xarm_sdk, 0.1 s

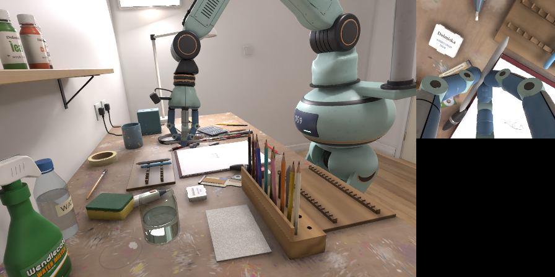R 556 151 128, 13 14 -98, 0 -99 -14, 3, tips 0 -14 149, 6 3 145, -7 3 146. Base. Camera 592 783 328, -16 -94 -30, -98 19 -7
arm.set_servo_cartesian([556.2, 151.3, 128.0, -171.9, -7.7, -0.9])
arm.set_gripper_position(17)
arm.move_thumb(0.0, -14.4, 148.7)
arm.move_index(5.9, 2.6, 145.4)
arm.move_middle(-6.9, 2.8, 145.5)
base.move(0.0, 0.0, 0.0)

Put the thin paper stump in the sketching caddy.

arm.set_servo_cartesian([517.6, 181.0, 156.0, -169.1, -11.4, -1.3])
arm.set_gripper_position(0)
arm.move_thumb(0.0, -4.0, 144.1)
arm.move_index(0.7, -4.6, 141.2)
arm.move_middle(-2.6, -3.3, 142.2)
base.move(0.0, -0.1, 0.0)
